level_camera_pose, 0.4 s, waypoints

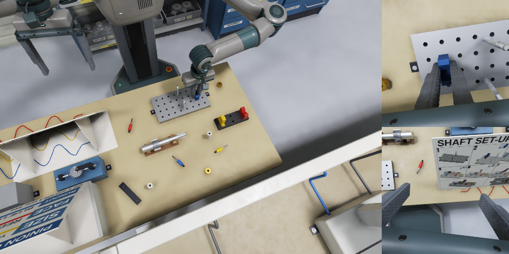R -347 590 431, 4 97 -24, -98 0 -18, 128. L 73 903 533, 0 100 0, -93 0 -37, 17. Camera 942, 5 93 38, 100 -6 0
R413648358504597476402500482128 L518726383500600500407500463017

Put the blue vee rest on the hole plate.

L518727383500600500407500463000
